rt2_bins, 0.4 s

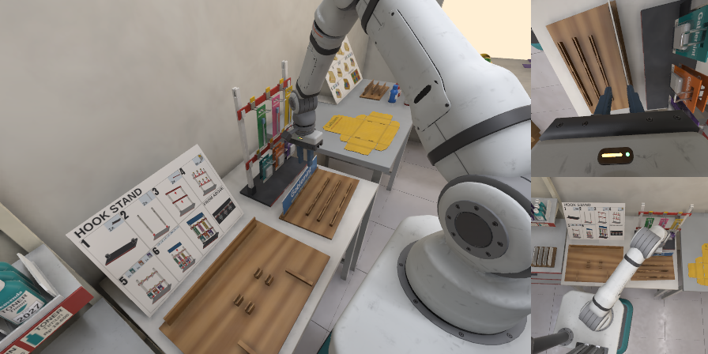R 538 -275 874, -5 -1 -100, 100 4 -5, 27. Base. Camera 125 319 1415, 56 -53 -64, -73 -68 -8

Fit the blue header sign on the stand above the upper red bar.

0 137 133 98 130 128 157 193 128 128 128
